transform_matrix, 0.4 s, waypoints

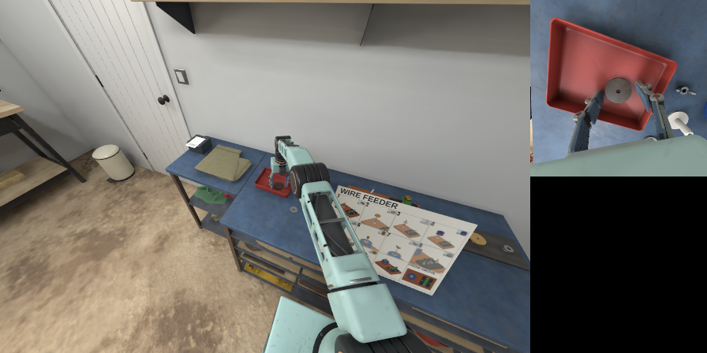R 644 342 805, 2 2 -100, 51 -86 0, 72. Base. Camera -5 165 1543, 65 26 -71, 37 -93 0
matrix: 0.861 0.507 0.021 0.644 0.507 -0.862 0.017 0.342 0.027 -0.004 -1.000 0.805; gripper: 0.072
base: 0.000 0.000 0.000

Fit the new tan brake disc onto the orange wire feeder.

matrix: 0.866 0.500 0.022 0.644 0.499 -0.866 0.018 0.334 0.028 -0.004 -1.000 0.864
